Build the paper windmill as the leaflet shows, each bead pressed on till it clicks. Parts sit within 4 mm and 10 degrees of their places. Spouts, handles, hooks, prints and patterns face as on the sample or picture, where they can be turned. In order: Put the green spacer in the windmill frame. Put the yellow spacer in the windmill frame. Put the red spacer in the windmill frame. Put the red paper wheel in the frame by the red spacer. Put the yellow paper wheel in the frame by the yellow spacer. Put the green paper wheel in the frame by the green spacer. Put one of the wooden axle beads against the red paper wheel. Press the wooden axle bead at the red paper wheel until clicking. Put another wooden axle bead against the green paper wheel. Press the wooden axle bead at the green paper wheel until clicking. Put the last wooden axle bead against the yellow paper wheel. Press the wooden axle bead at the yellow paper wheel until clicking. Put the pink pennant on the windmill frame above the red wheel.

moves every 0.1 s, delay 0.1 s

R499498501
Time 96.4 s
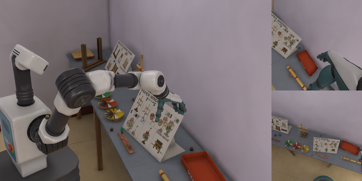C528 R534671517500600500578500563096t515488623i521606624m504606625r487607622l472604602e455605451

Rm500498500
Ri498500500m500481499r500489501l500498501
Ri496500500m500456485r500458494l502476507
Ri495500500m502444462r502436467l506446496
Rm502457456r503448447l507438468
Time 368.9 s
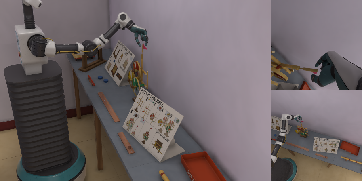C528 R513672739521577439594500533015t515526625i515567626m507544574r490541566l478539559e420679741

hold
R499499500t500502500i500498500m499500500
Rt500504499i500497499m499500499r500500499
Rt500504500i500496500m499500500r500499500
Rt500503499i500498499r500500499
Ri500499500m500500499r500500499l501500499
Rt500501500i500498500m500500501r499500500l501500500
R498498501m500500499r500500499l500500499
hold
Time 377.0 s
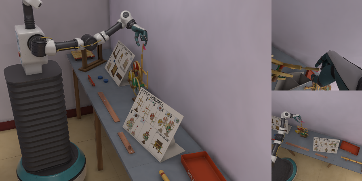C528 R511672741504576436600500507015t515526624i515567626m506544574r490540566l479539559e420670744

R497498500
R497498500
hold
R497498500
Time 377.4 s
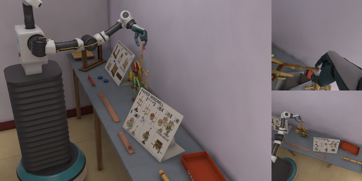C528 R511672741504576436600500507015t515526624i515567626m506544574r490540566l479539559e420670744

hold
hold
hold
R499498501
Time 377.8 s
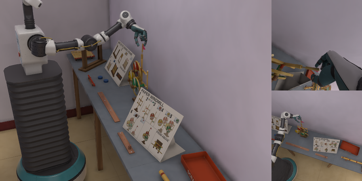C528 R510672741504576436600500507015t515526624i515567626m506544574r490540566l479539559e420671744

R500498501
R501497501
R501497501
R501498501
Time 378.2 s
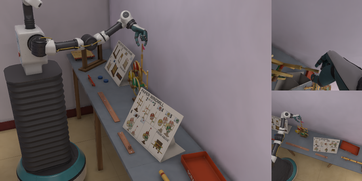C528 R511672741504576436600500507015t515526624i515567626m506544574r490540566l479539559e420670744

R501499501
R500498501
R499498501
hold
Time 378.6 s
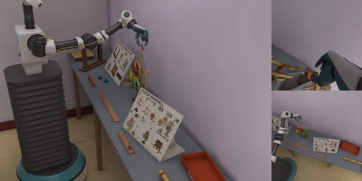C528 R512672741504576436600500506015t515526624i515567626m506544574r490540566l479539559e420668744

hold
hold
hold
hold
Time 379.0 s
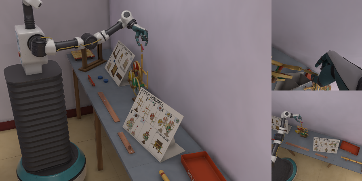C528 R512672741504576436600500507015t515526624i515567626m506544574r490540566l479539559e420667744

hold
hold
hold
hold
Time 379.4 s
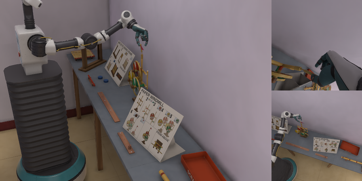C528 R512672741504576436600500507015t515526624i515567626m506544574r490540566l479539559e420667744

R498490500
R498482500
R498476500500497500500
R497478500500493500500
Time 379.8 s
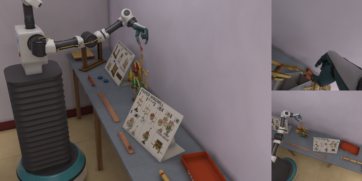C528 R512668741504576436600500507015t515526624i515567626m506544574r490540566l479539559e420665744

R496481498500487500500
R495485496500483500500
R495495495501484500500
R495503495501488500500
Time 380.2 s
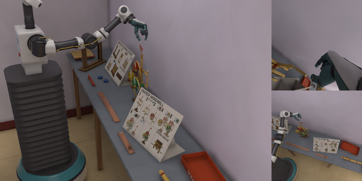C528 R512661740516576438597500525015t515526624i515567626m506544574r490540566l479539559e421667743

R496508497500493500500
R497507499
R498504501
hold
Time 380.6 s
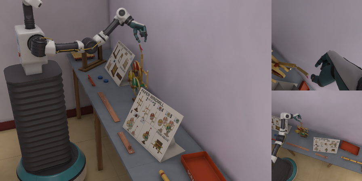C528 R511665739522577440594500534015t515526624i515567626m506544574r490540566l479539559e421675742

hold
hold
R499502501
R499506501
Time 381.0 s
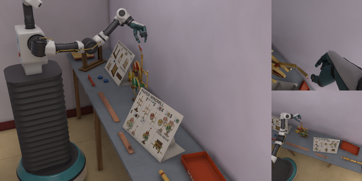C528 R511665739521577440594500533015t515526624i515567626m506544574r490540566l479539559e421675742

R499510502
R499511502
R499511502
R498509502
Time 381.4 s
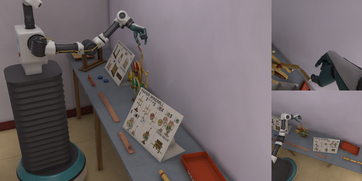C528 R512670740521577440594500533015t515526624i515567626m506544574r490540566l479539559e420678742

R498504501
hold
hold
hold
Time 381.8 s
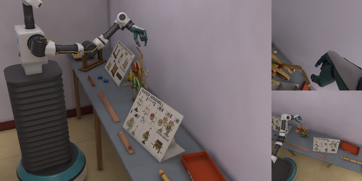C528 R512672740521577440594500533015t515526624i515567626m506544574r490540566l479539559e420680742

R499498501
hold
R499498501
R499498501
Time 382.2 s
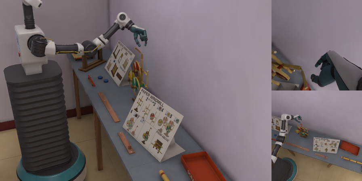C528 R512672740521577440594500533015t515526624i515567626m506544574r490540566l479539559e420680742

R500498501
hold
R500498501
R500498501
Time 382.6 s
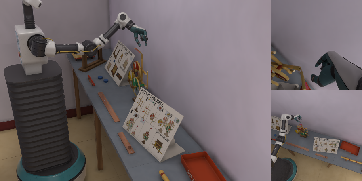C528 R513672740521577440594500533015t515526624i515567626m506544574r490540566l479539559e420680742

hold
R500498501
hold
R499497501
